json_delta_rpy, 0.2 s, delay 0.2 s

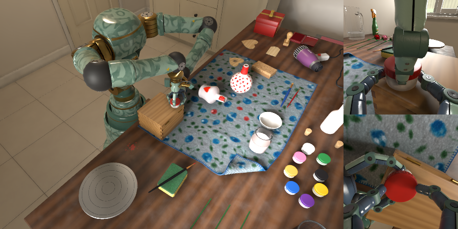R 388 -46 869, 2 -2 -100, 48 -87 3, 32, tips 0 -22 95, 0 21 92. L 387 -43 852, 46 -88 -7, -89 -46 0, 28, tips 0 21 95, 0 -18 97. Camera 751 -527 1463, -41 52 -75, 79 62 0

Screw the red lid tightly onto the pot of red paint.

{"right": {"rotation": {"roll": 0.6, "pitch": -0.2, "yaw": -3.0}, "grip": 0.21}, "left": {"grip": 0.16}}
